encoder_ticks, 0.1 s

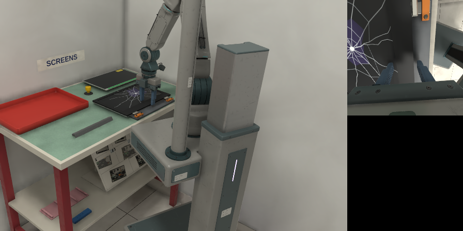R joints 19 19 27 139 -20 25 91, 386 32 34, 0 1 -100, -92 -40 -1, 56. Torso joints 459. Base. Camera -849 685 669, 75 -49 -45, -51 -86 8
2261,2266,2352,3624,1826,2335,3082,56,459,0,0,2048

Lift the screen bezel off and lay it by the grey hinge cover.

2249,2275,2340,3628,1814,2323,3095,56,459,0,0,2048
